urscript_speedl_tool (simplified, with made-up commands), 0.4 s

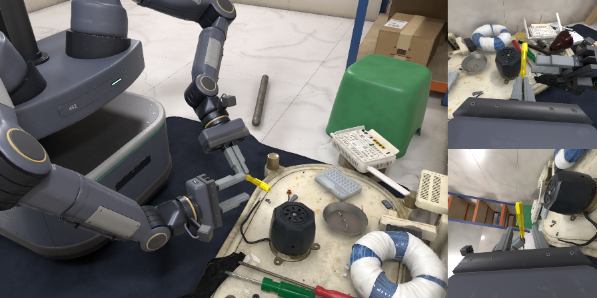R 38 567 650, 84 0 54, 14 97 -22, 40. L 41 569 710, 44 58 -69, -84 0 -54, 3. Camera 790, 0 58 81, 100 0 0

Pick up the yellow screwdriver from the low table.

right: speedl(in_tool([0.001, -0.002, 0.074, 0.00, 0.02, 0.00]), a=5)
right: rq_move(254)
left: speedl(in_tool([0.000, 0.000, 0.000, 0.00, 0.00, 0.00]), a=5)
left: rq_move(254)
